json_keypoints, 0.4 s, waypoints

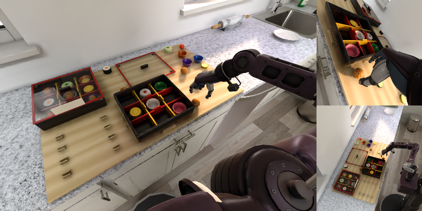R 361 -390 999, 0 0 -100, 85 53 1, 35, tips 13 6 105, 13 72 105, 5 36 62, -8 34 55, -18 33 50. Base. Camera 114 -43 1419, 53 -32 -79, -52 -85 0
{"arm": {"points": [360.7, -390.7, 1119.2, 337.9, -405.2, 999.1, 384.6, -375.7, 999.4], "thumb": [12.9, 6.3, 104.7], "index": [12.6, 71.8, 105.4], "middle": [5.4, 36.4, 62.1], "ring": [-8.2, 33.8, 55.4], "little": [-17.7, 33.2, 49.6]}, "base": [0.0, 0.0, 0.000]}

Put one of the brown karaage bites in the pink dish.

{"arm": {"points": [361.5, -390.1, 1115.9, 338.3, -404.9, 995.8, 385.3, -375.6, 995.9], "thumb": [13.0, 6.4, 104.7], "index": [12.6, 71.7, 105.6], "middle": [5.4, 36.4, 62.2], "ring": [-8.2, 33.6, 55.0], "little": [-17.5, 33.2, 49.7]}, "base": [0.0, -0.2, 0.000]}
